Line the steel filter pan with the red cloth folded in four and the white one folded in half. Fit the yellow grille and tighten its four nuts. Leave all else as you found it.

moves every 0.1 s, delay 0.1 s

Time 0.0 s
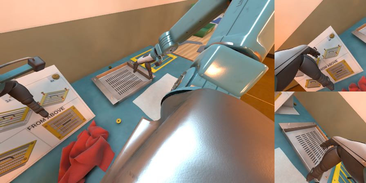C549 R507589360500600500416500554096t515488623i521606624m504606625e567487322 L418561287500600500584500447096t515512623i521394624m504394625e401521211 E442549

hold
E509500
E532500
E565501
E597501
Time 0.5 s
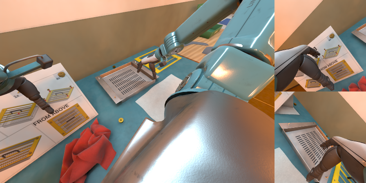C549 R517589359500600500420500560096t515488623i521606624m504606625e574487316 L422561293500600500580500440096t515512623i521394624m504394625e400521218 E446549

E622501
E635501
E635502
E620502
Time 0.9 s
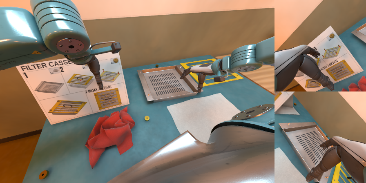C550 R580589332500600500461500592096t515488623i521606624m504606625e608487266 L465561322500600500539500408096t515512623i521394624m504394625e408521269 E477550

E593501
E557500
hold
hold
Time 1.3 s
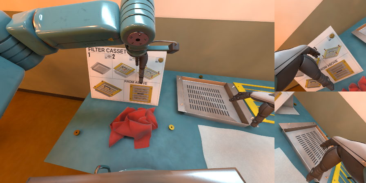C550 R613589293500600500498500600096t515488623i521606624m504606625e614487222 L503561328500600500502500400096t515512623i521394624m504394625e430521300 E499550

hold
hold
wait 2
R495500503t500502501i500498501m500498500 L496502500t500498501i500502501m500502500
R488500507501499500500t500507501i500493501m500492500 L492505501501501500500t500493501i500507501m500508500
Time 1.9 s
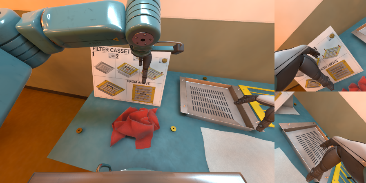C550 R614589291500600500501500600096t515488623i521606624m504606625e613487219 L505561328500600500500500400096t515512623i521394624m504394625e431521301 E500550

R477500513502497500500t500511501i500489501m500488500 L485509502503503500500t500489501i500511501m500512500
R468500518504496500500t500512500i500487500m500488500 L478512502504504500500t500488500i500513500m500512500
R459501523504496501500t500512500i500489500m500488500 L472515502504504499500t500488500i500511500m500512500
R453500527505495501500t500512500i500489500m500488500 L469518503504504499500t500488500i500511500m500512500
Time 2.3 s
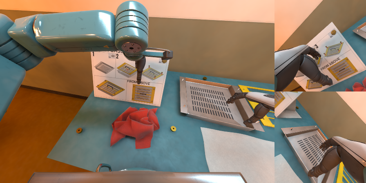C550 R605589296500600503497497600080t515499624i521594626m504595625e619494217 L499564329500600504496504400080t515501624i521406626m504405625e424523301 E500550

R451500528505495501500t500507500i500496500m500498500 L467519504504505499500t500493500i500504500m500503500
R452500527505495501500t501521498i500487499m500494499 L468518504505505500500t501479498i500513499m500506499
R458500523505496500500t500503500i500498500m500497500 L472516503504504500500t500497500i500503500m500503500
R465500520505497500500t501514498i500490499m500492499 L476514502503504500500t500486498i500510499m500508499
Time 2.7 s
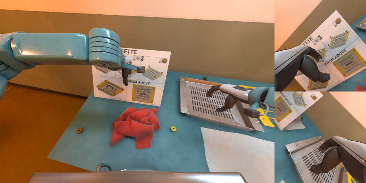C550 R585589308498600509490490599057t515513624i521583625m504586625e630515226 L485572330502599511489511401056t516487624i521417625m504414625e408529297 E500550

R469500519504497501500t499493500i500503500m500499500 L478513502503504499500t499507500i500496500m500501500
R465501521504497501500i500503500e490599533 L476514502504503499500
R459501523504496501500t499491501e475587544 L472516503504504500500t500509501m500498501
R453500526505495500500e465567550 L469517504504505500500
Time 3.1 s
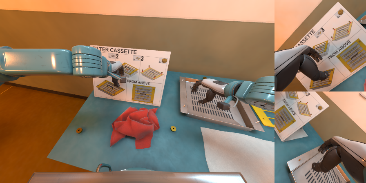C550 R570589317497599516486484598051t515515624i521580625m504582625e631552238 L475578332504599516484516403050t515485624i521419625m504419625e396534291 E500550

R451501527505495500500 L467518504505505499500
R453500525505495501500 L470517503505504499500
R458500521504495501500 L473516502504504500500
R470500516503497500500 L480511502503503500500
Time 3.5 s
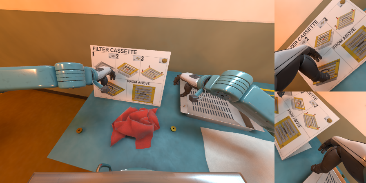C550 R550589328495597522479477595056t515511624i521582625m504582625e616575259 L462585333506597522478523405056t515489624i521418625m504418626e383539280 E500550

R481500511502498500500 L487507501
R490501506 L494504500501501500500
R496501502
Ri500501500 L499500501
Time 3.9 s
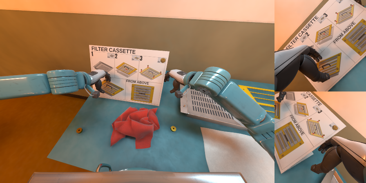C550 R541589334494597525476475594056t515511624i521582625m504582625e608579266 L456589334506597525474526407056t515489624i521418625m504418626e377541273 E500550

hold
hold
L500500500
R500499500 L500499500
R500495500e499498498 L500495500e500500498
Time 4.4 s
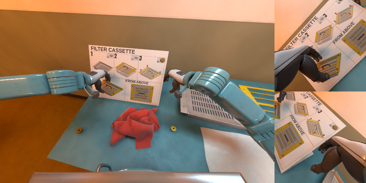C550 R541589334494597525475475594056t515511624i521582625m504582625e608579267 L455589334506597525474526407056t515489624i521418625m504418626e377541273 E500550

R500488500501500500500e497494496 L500488500e500498496
R500482499e496488495 L500483499e501493495
R500478499e495484496 L501478499e501488495
R500473500e495481498 L501473500e501485495
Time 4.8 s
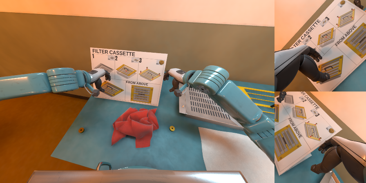C550 R541588336494597525475474593056t515511624i521582625m504582625e606582268 L455588336506597525474526407056t515489624i521418625m504418626e377545274 E500550

R500474500e495480498 L500474500e501484495
R500476500e496480497 L500476500e501483495
R500478500e497481496 L500478500e501482496
R500479500e497481496 L500479500e501483496
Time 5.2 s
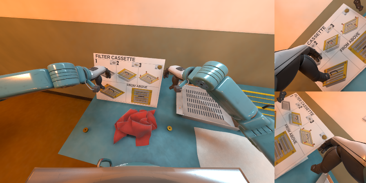C550 R541587339494597525475474593056t515511624i521582625m504582625e604583270 L455586339506597525474526407056t515489624i521418625m504418626e378548275 E500550

R500480500e497481496 L500480500e501483496
R500480500e497481496 L500480500e501482496
R500479500e497481497 L500479500e501482496
R500480500e497481497 L500480500e501483497
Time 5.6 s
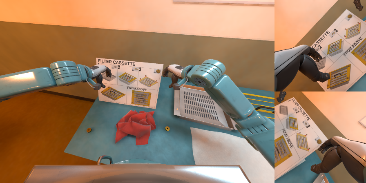C550 R541587341494597525475474593056t515511624i521582625m504582625e603584271 L455587342506597525474526407056t515489624i521418625m504418626e379549276 E500550

R500481500e497482497 L500481500e502484497
R500481501e497482496 L500481500e502485497
R500480501e496481496 L500480500e502484497
R500482500e496482495 L500482501e502484497
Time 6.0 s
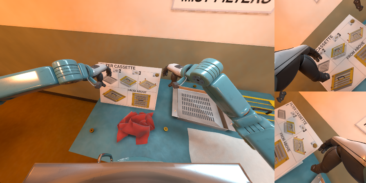C550 R541587344494597525475474593056t515511624i521582625m504582625e601585272 L455587344506597525474526407056t515489624i521418625m504418626e379551277 E500550

R500487500e497486495 L500487501e502488497
Re497494496 Le501496498
hold
hold
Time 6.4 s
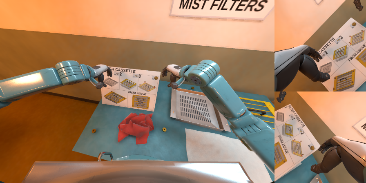C550 R541590345494597525475474593056t515511624i521582625m504582625e600585271 L455590346506597525474526407056t515489624i521418625m504418626e380553278 E500550

hold
hold
hold
B497502498
B488508492
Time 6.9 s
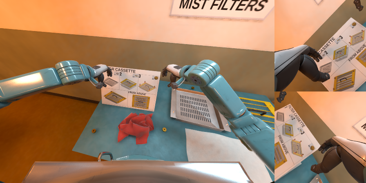C550 R541589345494597525475474593056t515511624i521582625m504582625e600585271 L455589346506597525474526407056t515489624i521418625m504418626e380553277 E500550

B476516484
R498497497500500500500 L498498496500500499500 B465523476
B457528471
R499499498 B452531467
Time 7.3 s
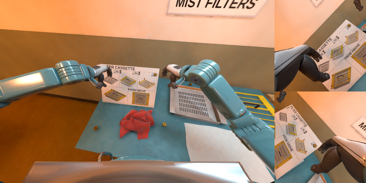C550 R541590345494597525475474593056t515511624i521582625m504582625e600585271 L455589345507597525474526407056t515489624i521418625m504418626e380553277 E500550

B451532466
R500500500 L500500500 B453532467
B457529471
B464524475
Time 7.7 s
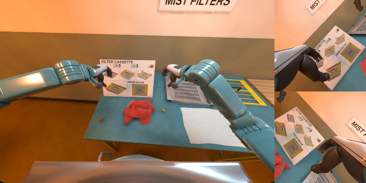C550 R541589345494597525475474593056t515511624i521582625m504582625e600585272 L455589346507597525474526407056t515489624i521418625m504418626e380553278 E500550

B474517482
B485510489
hold
hold
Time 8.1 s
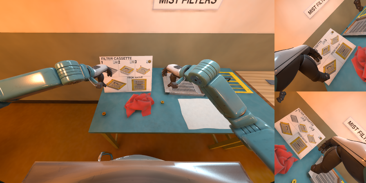C550 R541589345494597525475474593056t515511624i521582625m504582625e600585272 L456589346507597525474526407056t515489624i521418625m504418626e380553278 E500550

hold
hold
hold
hold
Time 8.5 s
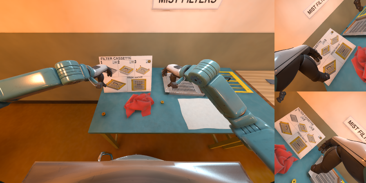C550 R541589345494597525475474593056t515511624i521582625m504582625e600585271 L455589346507597525474526407056t515489624i521418625m504418626e380553277 E500550

hold
hold
L501500499
L503502498498500498500
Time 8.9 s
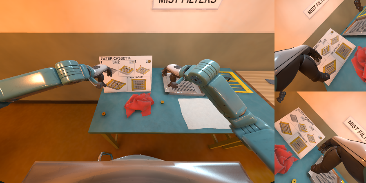C550 R541589345494597525475474593056t515511624i521582625m504582625e600585271 L455589346507597525474526407056t515489624i521418625m504418626e380553277 E500550

L506505496496501496500
L510507494494501493500
L514509491491501491500
L518511488489501489500e503501503
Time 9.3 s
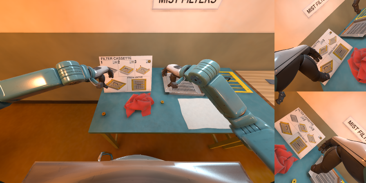C550 R541589345494597525475474593056t515511624i521582625m504582625e600585271 L458591344513597520475522406056t515489624i521418625m504418626e380554277 E500550

L522511485487500486500e503501503
L525511483484500483500e503502503
L528510481481499481500e504504503
L530507479479498479500e504505503
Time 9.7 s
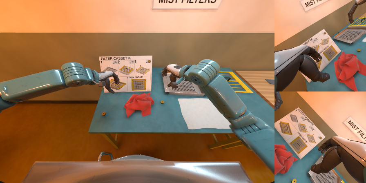C550 R541589345494597525475474593056t515511624i521582625m504582625e600585271 L468596337532595501477508403056t515489624i521418625m504418626e382555279 E500550

L532503477477497477500e504505503
L532500478474495475500e505506503
L532495481471493474500e506506504
L532490484469491473500e506507504
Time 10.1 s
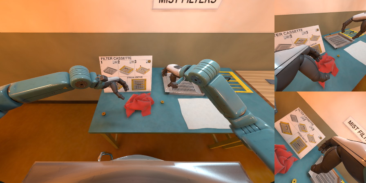C550 R541589345494597525475474593056t515511624i521582625m504582625e600585271 L481597328558578477480486403056t515489624i521418625m504418626e384557280 E500550

L531486489467488472500e507508504
L527483496465486471500e507508503
L524480503463484471500e507508503
L520480511462481471500e507508504
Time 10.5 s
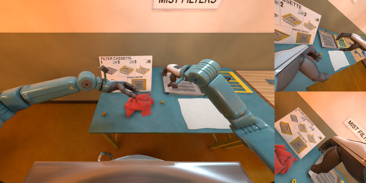C550 R541589345494597525475474593056t515511624i521582625m504582625e600585271 L497589321589525461480445419056t515489624i521418625m504418626e387560282 E500550

L515481520460479472500e508509504
L510483528460478472500e509509504
L504485535460477472500e510509504
L499491539460475473500e510510503
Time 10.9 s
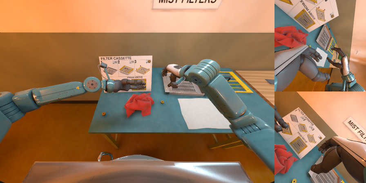C550 R541589345494597525475474593056t515511624i521582625m504582625e600585271 L504578330595470492470417453056t515489624i521418625m504418626e390564283 E500550

L494497542460474474500
L490504542461473475500e511510504
L486513540461473477500e511510504
L483522536460473480500e511509503
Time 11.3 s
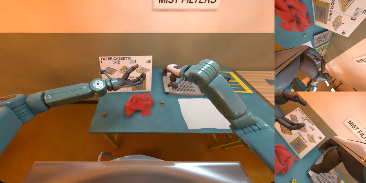C550 R541589345494597525475474593056t515511624i521582625m504582625e600585271 L501576350570449550446416489056t515489624i521418625m504418626e395568285 E500550

L481530529460474482500e510509502
L480537520460475483500e509509501
L479542512459476485500e508509500
L480544503459477486500e507508499
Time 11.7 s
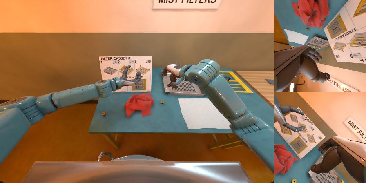C550 R541589345494597525475474593056t515511624i521582625m504582625e600585271 L491589365530479593425434509056t515489624i521418625m504418626e399572286 E500550

L482546495460479487500e506508499
L484544487461481488500e504507498
L488541480462482489500e504507498
L491536475463484489500e503506497
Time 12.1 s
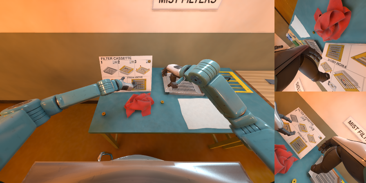C550 R541589345494597525475474593056t515511624i521582625m504582625e600585271 L482611363500534594410458515056t515489624i521418625m504418626e401576285 E500550

L494531472464486490500e502506497
L496525469466488491500e502505497
L499519468469489492500e502505498
L502513469472491492500e502504498
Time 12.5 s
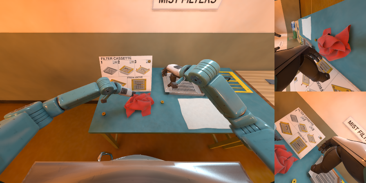C550 R541589345494597525475474593056t515511624i521582625m504582625e600585271 L479626350491577563403479512056t515489624i521418625m504418626e403579284 E500550

L503510470474492493500e502504498
L503505473476494494500e502504498
L504503475479495495500
L504500478482496495500
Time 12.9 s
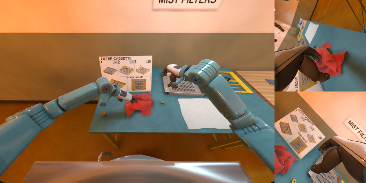C550 R541589345494597525475474593056t515511624i521582625m504582625e600585271 L480631336494596527400493505056t515489624i521418625m504418626e403581283 E500550

L503499482485497496500
L502498486489498497500
L502498490492499498500
L501499493494499499500
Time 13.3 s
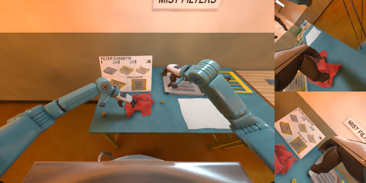C550 R541589345494597525475474593056t515511624i521582625m504582625e600585271 L481631327500600505400500501056t515489624i521418625m504418626e403582282 E500550

hold
hold
hold
R498504499499502500500 L500501500m500499500
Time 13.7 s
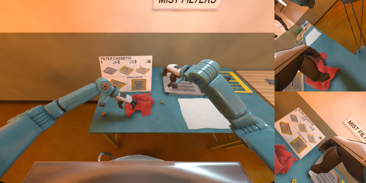C550 R541589345494597525475474593056t515511624i521582625m504582625e600585271 L482631325501600500400501500056t515489624i521418625m504418626e403582282 E500550

R495510497499504500500 L500502500
R490519495498507500500 L500504500
R486527493496510501500 L500506500
R482534491495513501500 L499508500
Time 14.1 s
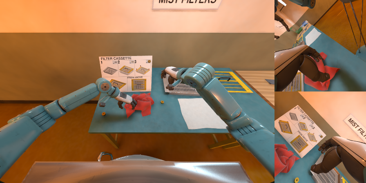C550 R539594344495597524481476595056t515511624i521582625m504582625e597588271 L482632325500600500400500500056t515489624i521418625m504417625e404582282 E500550

R480539490495515500500 L499508500
R479541489494516500500 L500508500
R479540489494516500500 L500508500500501499500
R480540489494516500500 L500509500
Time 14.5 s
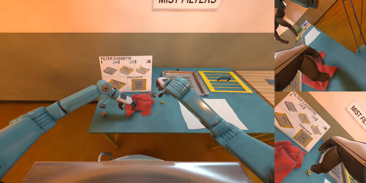C550 R531610340498599516502484599056t515511624i521582625m504582625e585597269 L482635325500600500400500500056t515489624i521418625m504417625e404583281 E500550

R480541489495516501500 L500509501500500500500
R479541490495516501500e470512493 L500509500
R480540490494516500500 L500508500
R482536490495514500500 L500507500
